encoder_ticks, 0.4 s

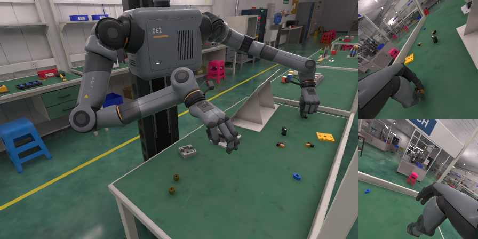R joints 10 33 -54 131 -20 -81 74, 469 -49 839, 29 13 -95, 95 -11 28, 61, tips 17 8 124, 27 85 125, 6 85 125, -13 40 67. L joints -24 68 11 80 109 -58 -71, 362 601 700, 0 -1 -100, -82 57 0, 0, tips 16 -35 123, 24 -56 125, 6 -44 71, -13 -40 63. Torso joints 582. Base. Camera 815 -388 1163, -77 44 -46, 52 86 -5
2165,2427,1429,3535,1821,1131,2886,61,17,8,124,27,85,125,6,85,125,-13,40,67,1781,2820,2173,2962,3288,1389,1245,0,16,-35,123,24,-56,125,6,-44,71,-13,-40,63,582,0,0,2048

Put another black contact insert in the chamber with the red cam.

2165,2428,1429,3534,1820,1132,2887,62,17,8,124,27,85,125,6,85,125,-13,40,66,1767,2829,2178,2979,3295,1398,1257,0,18,-41,122,24,-50,122,6,-44,67,-13,-40,59,583,0,0,2048
